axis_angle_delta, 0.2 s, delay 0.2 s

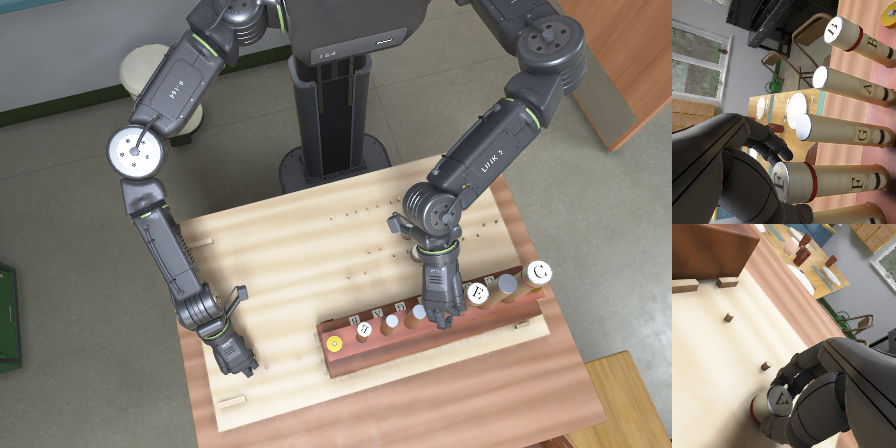R 614 -385 36, 0 0 -100, 97 26 0, 21, tips 12 22 104, 21 57 106, 5 54 105, -8 34 49, -18 34 43. L 651 2 272, 24 41 -88, -87 49 -1, 42, tips 12 -12 104, 20 -66 105, 5 -66 105, -8 -34 56, -18 -32 50. Base. Camera 753 -219 1133, -32 8 -94, 27 96 -1

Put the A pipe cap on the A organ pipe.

right position: -0.6 0.9 3.7; gripper: 0.6; thumb: 0.2 1.5 -0.4; index: -0.2 -1.0 -0.3; middle: 0.0 -0.6 -0.2; ring: 0.0 0.1 -0.1; little: 0.0 0.1 -0.1
left position: -1.4 0.4 3.6; rotation: -0.53 0.53 -0.66 3.0; gripper: 5.2; thumb: 0.0 0.5 0.0; index: 0.0 -0.6 0.0; middle: 0.0 -0.6 0.0; ring: 0.0 0.0 0.0; little: 0.0 0.0 0.0
base: 0.0 0.0 0.0
